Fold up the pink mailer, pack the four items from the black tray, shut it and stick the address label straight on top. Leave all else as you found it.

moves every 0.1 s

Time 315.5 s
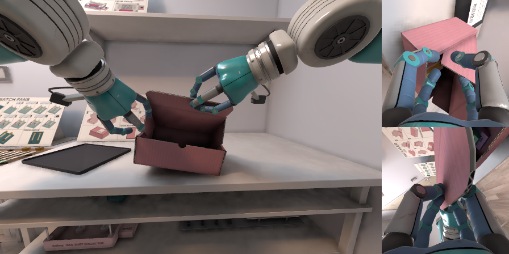C509 R504497324427541554453528416003t500492623i508500623m500508624r491500622e613482277 L465509329509563577423455546025t500519623i520500623m500481623r462500627e388477295 E509510

Lr530500491
Lr533500489
L491500504501494499500r536500488
L495502504502494500500r538500486
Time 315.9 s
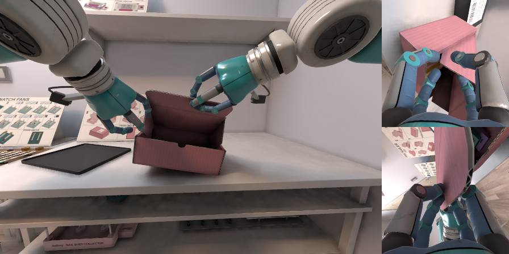C509 R504497324427541554453528416003t500492623i508500623m500508624r491500623e612482277 L465509329509562578423455545025t500519623i520500623m500481623r464500626e388476295 E509510

L500505503504494501500r539500484
L503506503505494501500r539500482
L506507501504494502500r537500481
L507507501504495502500r529500483
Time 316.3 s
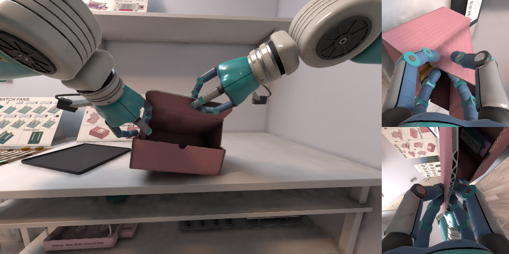C509 R505498324427541554453527416002t500492623i508500623m500508624r492500622e613482277 L469511329504556582422450538025t500519623i520500623m500481623r490500618e394480299 E509510

L507507500504496502500r521500487
L507507498504496502500r514500491
Rr513500492 L509506497505497502500r510500494
L510505496506497501500i497500499r506500496
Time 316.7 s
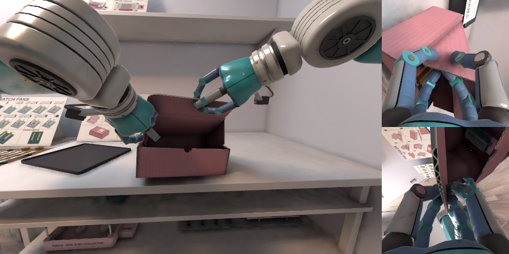C509 R506498324427542555453528416002t500492623i507500623m500508623r492500622e614481276 L473514328500551586422446532025t500519623i522500624m500481623r497500615e402484302 E509510

L511504495506498501500r502500499e523506507
L512504495505499502500i496500499r498500501e522504507
L512503495505499502500i495500499r495500503e520505506
Rt500512493i486500491 Lr492500504
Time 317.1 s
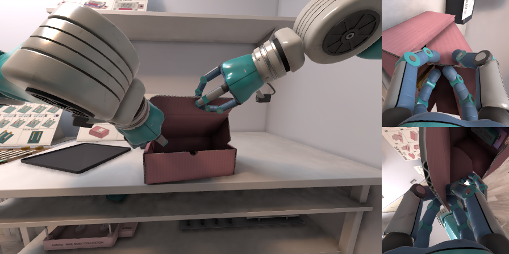C509 R507497324428542555453528416003t500492623i507500622m500508623r492500622e614481276 L477515327496544590423442526027t500521624i519500623m500481623r495500617e411486305 E509510

L503499498t500497499i497500499r488500506
Lt500497499i498500499r488500505
Lr491500504
Lt500497499
